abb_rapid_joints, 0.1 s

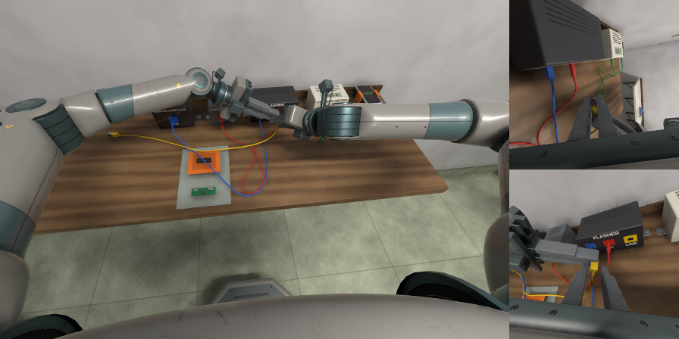R joints 75 51 -92 130 -154 59 107, 632 -133 97, 70 36 -61, 2 -87 -50, 27. L joints 77 23 -90 83 -57 36 36, 664 -125 99, 1 -87 -50, 1 -50 87, 11. Torso joints 702. Base. Camera 128 -8 566, 57 -6 -82, -10 -100 0
T_ROB_R: MoveAbsJ [75.4,50.7,-92.0,130.0,-153.6,58.6,107.5], vmax, fine, tool0;
T_ROB_R: g_MoveTo 27.2;
T_ROB_L: MoveAbsJ [76.8,22.8,-89.7,83.2,-57.2,35.5,36.2], vmax, fine, tool0;
T_ROB_L: g_MoveTo 10.7;
Set_torso [701.8];
Set_base [0.0,0.0,0.0];

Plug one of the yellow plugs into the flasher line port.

T_ROB_R: MoveAbsJ [75.2,50.6,-92.0,129.6,-153.6,58.2,107.4], vmax, fine, tool0;
T_ROB_R: g_MoveTo 6.1;
T_ROB_L: g_MoveTo 0.0;
Set_base [-0.1,0.0,0.0];
